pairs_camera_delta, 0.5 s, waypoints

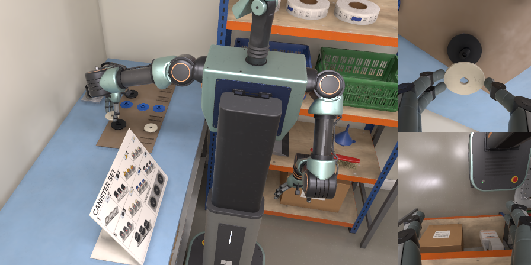R 429 299 1707, -3 75 66, -98 -14 10, 126, tips 0 -75 146, 12 74 147, -12 74 147. L -420 -88 1792, -22 79 57, 47 60 -65, 61, tips 0 40 146, 12 -39 147, -12 -38 147. Base. Camera 2070, 3 -75 -66

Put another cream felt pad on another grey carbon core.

R: position x=+0 y=+0 z=+0 | L: position x=-69 y=-24 z=-1 rotation rx=-0.8 ry=+16.3 rz=+14.4 grip=-4 thumb thumb_x=+0 thumb_y=-2 thumb_z=+0 index index_x=+0 index_y=+1 index_z=+0 middle middle_x=+0 middle_y=+2 middle_z=+0 | base forward=+0 left=+0 turn_left=+0.0
